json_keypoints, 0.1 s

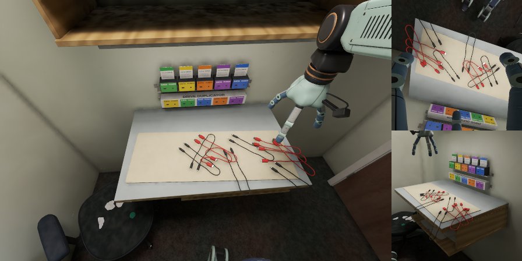R 422 -15 1194, 0 0 -100, 0 100 0, 142, tips 0 -82 147, 71 41 147, -71 41 147. Base. Head 8 50. Camera 46 220 1555, 64 9 -76, 14 -99 0
{"arm": {"points": [421.6, -14.3, 1313.7, 421.6, -95.7, 1193.9, 421.6, 66.4, 1193.5], "thumb": [0.0, -81.8, 146.7], "index": [70.7, 40.8, 146.7], "middle": [-70.7, 40.8, 146.7]}, "base": [0.0, 0.0, 0.000], "head": [0.141, 0.871]}

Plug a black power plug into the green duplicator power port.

{"arm": {"points": [422.2, -14.2, 1313.8, 422.3, -95.3, 1193.9, 422.3, 66.8, 1193.8]}, "base": [21.0, -19.1, 0.101]}
